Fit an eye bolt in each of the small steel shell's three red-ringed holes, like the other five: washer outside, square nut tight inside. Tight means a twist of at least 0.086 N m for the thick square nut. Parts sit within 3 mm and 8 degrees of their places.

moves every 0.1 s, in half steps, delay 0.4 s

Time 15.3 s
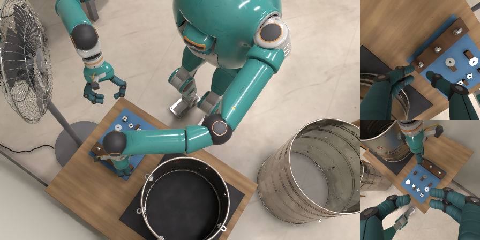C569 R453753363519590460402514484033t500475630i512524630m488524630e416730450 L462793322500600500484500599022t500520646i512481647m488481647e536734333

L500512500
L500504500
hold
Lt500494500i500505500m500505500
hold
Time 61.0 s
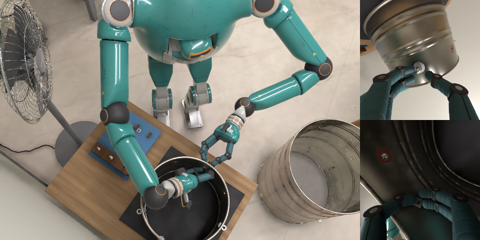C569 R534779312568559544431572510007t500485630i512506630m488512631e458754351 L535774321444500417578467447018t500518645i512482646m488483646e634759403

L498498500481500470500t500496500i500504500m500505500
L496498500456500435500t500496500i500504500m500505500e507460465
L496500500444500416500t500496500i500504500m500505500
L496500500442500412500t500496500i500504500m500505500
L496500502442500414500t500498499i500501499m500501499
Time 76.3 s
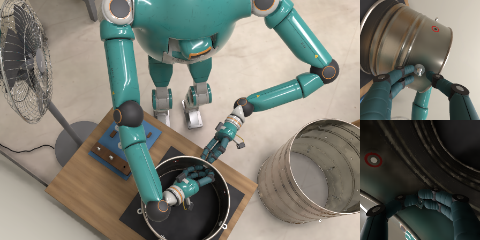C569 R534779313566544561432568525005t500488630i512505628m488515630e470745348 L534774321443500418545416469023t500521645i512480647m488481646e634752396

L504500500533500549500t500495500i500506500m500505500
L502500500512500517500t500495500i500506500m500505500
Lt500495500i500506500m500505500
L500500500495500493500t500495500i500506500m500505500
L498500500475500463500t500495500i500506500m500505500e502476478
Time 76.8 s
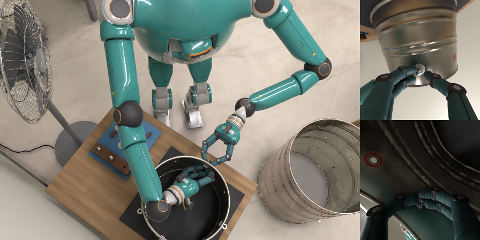C569 R534779313566544561432568525005t500488630i512505629m488515630e469746348 L535774321443500418581486444012t500515645i512486647m488486647e634762404

L496498498454500431500t500495500i500502499m500505500
L494498497442500416500t500499500i500503499m500501500
L494498497440500412500t500491495i500511495m500506497
L494500497440500412500t500482489i500519491m500513493e494454459
L496500498440500412500t500476485i500524488m500518490
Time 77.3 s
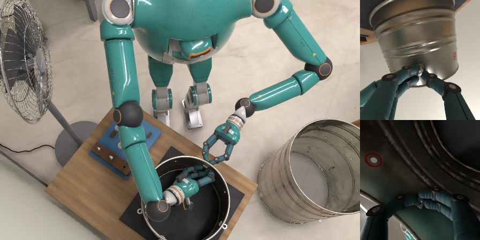C569 R534779313566544560432568525005t500488630i512505629m488515630e469746348 L535774321443500418577466446000t500509646i512492648m488492647e634760403

L496500500440500412500i500523488
R502500504 L496500500440500412500i500522489m500513493
L496500500440500412500e487464469
L496502500440500412500
L496502498440500412500
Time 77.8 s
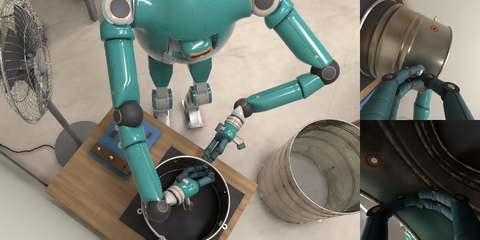C569 R534779313566544560432568526005t500488629i512505629m488516631e469746348 L534775321443500418520403486000t500504643i512493647m488499643e633749393

L498502498440500412500e485466470
L498500498440500412500
L500500496442500412500
L500500496442502410500
L500500496446502418500e480466476
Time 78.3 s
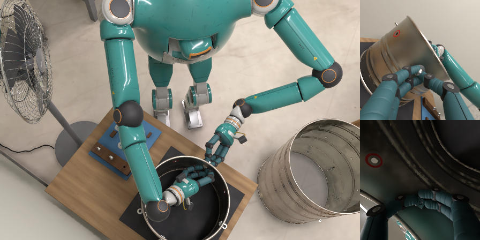C569 R534779313566544560432568526005t500489629i512505629m488516631e469746348 L534777321444500417439433542000t500504643i512493647m488499643e629738384

L498498496465500448500
L498498498486500481500
L498498498
hold
Lt500484491i500517492m500509495
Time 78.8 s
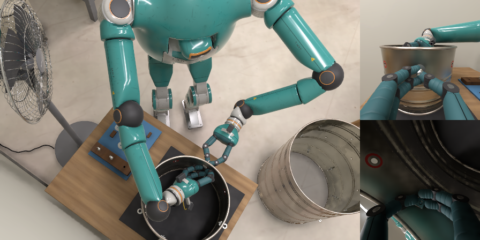C569 R534779313566544561432568525005t500489629i512505629m488516631e470745348 L534777321444500417418511556000t500504643i512493646m488499643e625731379

R504498502498498498500 Lt500494498i500506498m500503499
Lt500501500i500499500m500499500
R504496500496498498500 Lt500502500i500498500m500498500
R506496501496498496500 L496498498505500507500t500503500i500497500m500497500
L498498500525500537500t500504500i500496500m500496500
Rt500503498 L498498502548500569500t500514501i500487500m500487501
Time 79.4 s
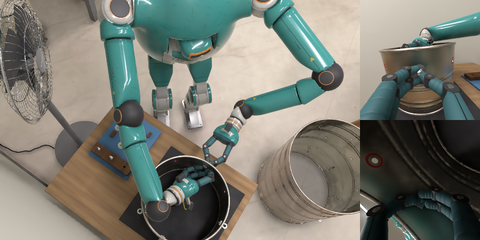C569 R534779313566544561432569524005t500489629i512505629m488516631e470745348 L534777321443499418418513556000t500505644i512493647m488498644e625731379

L498496504558500586500t500516501i500486500m500487502
L498496504558500588500t500516501i500486500m500489502e516530522
L498498504558500586500t500505501m500493502
L498496504558500588500t500499501i500500501
L500494504558500588500i500504500e514530525
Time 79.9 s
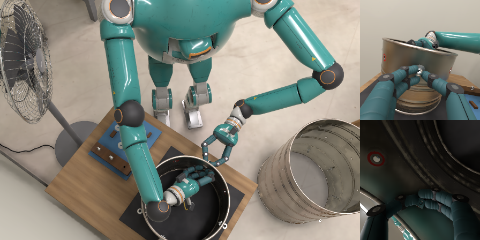C569 R534779313566544561433571523005t500489629i512505629m488516631e470744348 L534777321444500417421472554008t500514644i512486646m488490644e627734381

L500496504558500588500i500504500
L502496502558500588500i500503500
L502496502558500588500e509530529
L504494502556500588500
L502494500558500588500
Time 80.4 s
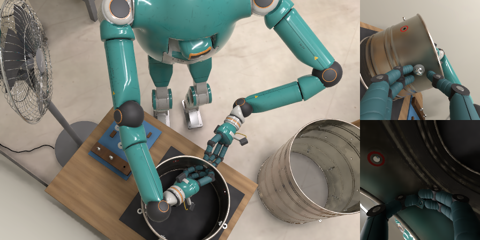C569 R535779313566544561433571523005t500489629i512505629m488516631e470745348 L534776321444500417475405517024t500521646i512479646m488481647e631742387

Rm500491496 L504500500558500588500e505536529
L504498498558500588500t500495500i500504500m500504500
L504498498558500586500t500494500i500505500m500505500
L504498498554500582500t500494500i500505500m500505500
L504500498533500551500t500494500i500505500m500506500
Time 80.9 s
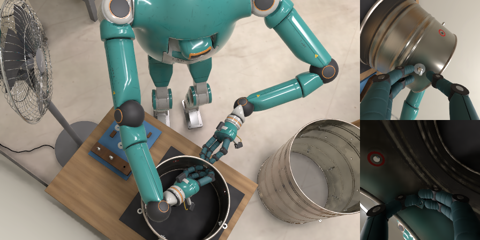C569 R535779313566544561433571523005t500489629i512505629m488516631e470745348 L534774322444500417552422465023t500521646i512480647m488481647e634751395

L502500500t500494500i500505500m500505500
Lt500494500i500505500m500506500
L498500502497500494500t500494500i500505500m500506500
L498500500475500463500t500495500i500505500m500506500
L496500500452500431500t500500499i500505500m500505500
